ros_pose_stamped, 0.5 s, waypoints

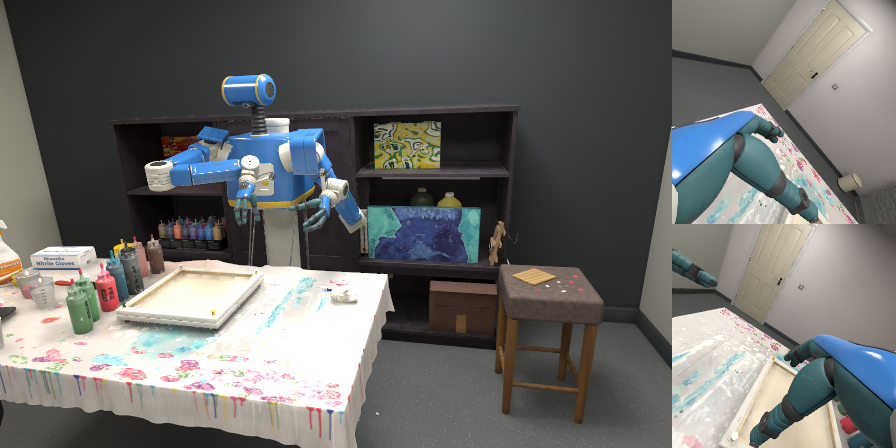R 403 104 1020, 21 20 -96, 98 -4 20, 96, tips 15 -12 123, 21 106 124, 4 106 125. L 489 319 1060, 63 -75 -18, -70 -65 29, 96, tips 15 12 123, 21 -106 124, 4 -106 125. Base. Camera 1754 780 1435, -92 -25 -29, -24 97 -5
right_pose: {position: {x: 0.4030, y: 0.1037, z: 1.0199}, orientation: {x: 0.705, y: 0.694, z: 0.144, w: 0.003}}
right_gripper: {position: 0.0960}
right_thumb: {thumb_x: 0.0151, thumb_y: -0.0120, thumb_z: 0.1231}
right_index: {index_x: 0.0212, index_y: 0.1057, index_z: 0.1242}
right_middle: {middle_x: 0.0041, middle_y: 0.1063, middle_z: 0.1253}
left_pose: {position: {x: 0.4892, y: 0.3195, z: 1.0597}, orientation: {x: 0.735, y: -0.217, z: 0.535, w: 0.355}}
left_gripper: {position: 0.0960}
left_thumb: {thumb_x: 0.0152, thumb_y: 0.0119, thumb_z: 0.1231}
left_index: {index_x: 0.0212, index_y: -0.1056, index_z: 0.1243}
left_middle: {middle_x: 0.0041, middle_y: -0.1062, middle_z: 0.1253}
base: {forward: 0.0000, left: 0.0000, turn_left: 0.000}

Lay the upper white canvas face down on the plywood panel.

right_pose: {position: {x: 0.4031, y: 0.0931, z: 1.0209}, orientation: {x: 0.705, y: 0.693, z: 0.148, w: -0.001}}
right_thumb: {thumb_x: 0.0150, thumb_y: -0.0120, thumb_z: 0.1231}
right_index: {index_x: 0.0212, index_y: 0.1056, index_z: 0.1243}
left_pose: {position: {x: 0.4892, y: 0.3083, z: 1.0632}, orientation: {x: 0.737, y: -0.219, z: 0.534, w: 0.352}}
base: {forward: 0.0000, left: -0.1129, turn_left: 0.000}
